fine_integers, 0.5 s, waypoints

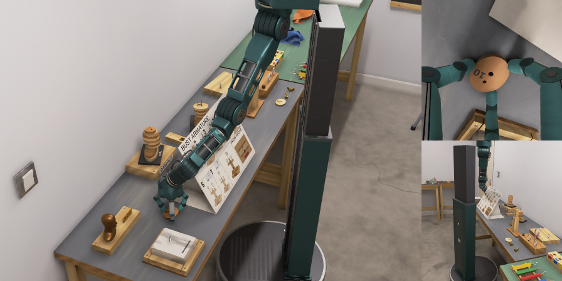R 418 346 15, 0 0 -100, -93 36 0, 53, tips 0 -36 152, 30 17 152, -30 17 152. Base. Camera 183 1816 1409, 5 -81 -58, -100 -6 0
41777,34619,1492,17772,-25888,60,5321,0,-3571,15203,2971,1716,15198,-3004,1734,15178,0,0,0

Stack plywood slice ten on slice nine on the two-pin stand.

41716,34643,4018,17909,-25735,-50,3821,0,-2547,14932,1718,1000,14834,-1833,1009,14816,-15,0,0
